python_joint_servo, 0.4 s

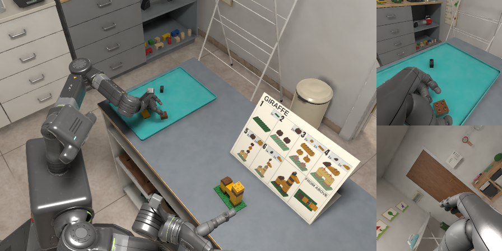R joints 77 19 13 133 -20 -101 77, 450 -444 424, 99 -11 6, -11 -99 11, 96, tips 15 -12 123, 21 106 124, 4 106 125, -13 107 122, -28 104 102. L joints 107 68 -92 136 44 -105 155, 488 330 86, 63 -10 -77, -15 -99 0, 29, tips 15 -17 124, 15 -77 126, 7 -44 74, -10 -40 66, -21 -40 59. Torso joints 160. Base. Camera 220 -716 1174, 24 62 -75, 94 -35 0
right.servo_j([1.335, 0.340, 0.230, 2.326, -0.348, -1.759, 1.341])
right.gripper.move(0.096)
right.move_thumb(0.015, -0.012, 0.123)
right.move_index(0.021, 0.106, 0.124)
right.move_middle(0.004, 0.106, 0.125)
right.move_ring(-0.013, 0.107, 0.122)
right.move_little(-0.028, 0.104, 0.102)
left.servo_j([1.869, 1.194, -1.600, 2.380, 0.760, -1.836, 2.708])
left.gripper.move(0.029)
left.move_thumb(0.015, -0.017, 0.124)
left.move_index(0.015, -0.077, 0.126)
left.move_middle(0.007, -0.044, 0.074)
left.move_ring(-0.010, -0.040, 0.066)
left.move_little(-0.021, -0.040, 0.059)
torso.move(0.160)
base.move(0.000, 0.000, 0.000)

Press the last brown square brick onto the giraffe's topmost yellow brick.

right.servo_j([1.342, 0.341, 0.228, 2.324, -0.349, -1.762, 1.340])
left.servo_j([1.842, 1.214, -1.667, 2.372, 0.708, -1.843, 2.781])
torso.move(0.159)
